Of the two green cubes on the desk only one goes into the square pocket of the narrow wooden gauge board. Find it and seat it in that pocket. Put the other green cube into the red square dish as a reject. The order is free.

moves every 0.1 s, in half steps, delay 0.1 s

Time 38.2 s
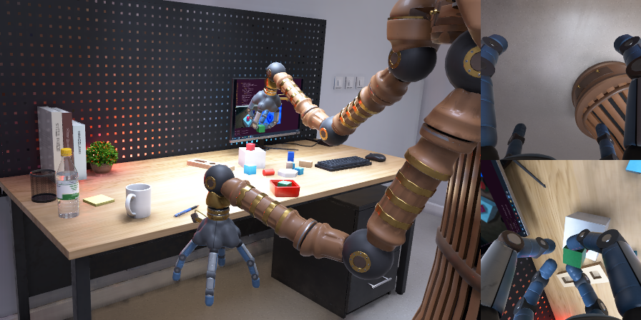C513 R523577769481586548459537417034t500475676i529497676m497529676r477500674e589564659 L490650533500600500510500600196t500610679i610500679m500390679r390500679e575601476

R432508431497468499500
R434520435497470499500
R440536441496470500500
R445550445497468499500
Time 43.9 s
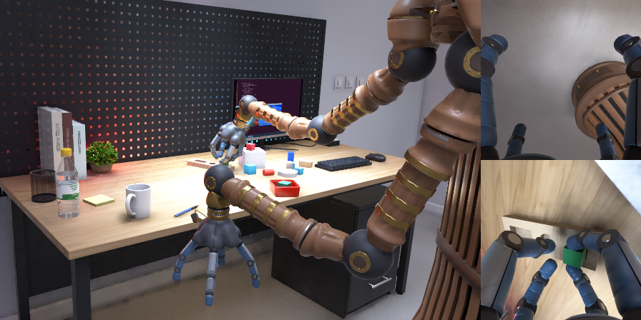C513 R483616749461590522520531407034t500475676i529497676m497529676r477500674e578563654 L490650533500600500510500600196t500610679i610500679m500390679r390500679e575601476

R502504496
hold
hold
hold
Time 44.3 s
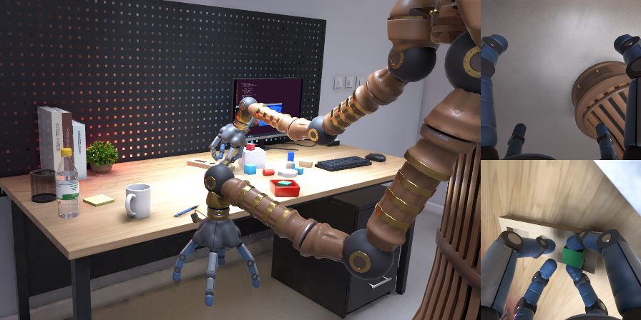C513 R483618749461590522520531407034t500475676i529497676m497529676r477500674e578563654 L490650533500600500510500600196t500610679i610500679m500390679r390500679e575601476

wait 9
R499496498t500498500i496503498m503496498r498500501
R497494499t500493502i502503501m503502501r492500503
R498494501t500488503i508503502m503508502r486500504
R497494502t500489503i509503502m503510502r486500504
R496492500i509503502m503509502
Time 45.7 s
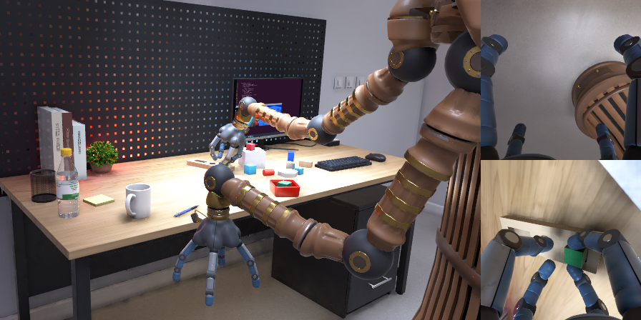C513 R483617750461590522520531407043t500469677i532498677m498532677r471500676e577562654 L490650533500600500510500600196t500610679i610500679m500390679r390500679e575601476

R496492500i505501501m501505501
R497494499i502500500m500501500
R497490499
R499476498r499500500
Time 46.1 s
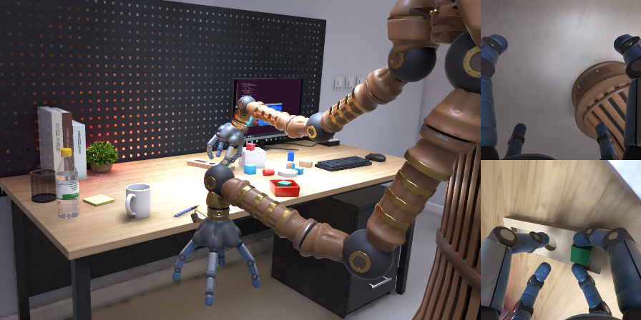C513 R481617750461590522520531407058t500462679i539500679m500539679r462500679e576560655 L490650533500600500510500600196t500610679i610500679m500390679r390500679e575601476

R502456496t500497500i502500500m500502500r497500500
R512438493t500492500i508500500m500508500r491500500
R524430485t500486500i513500500m500513500r486500500
R544432473t500486500i514500500m500514500r486500500
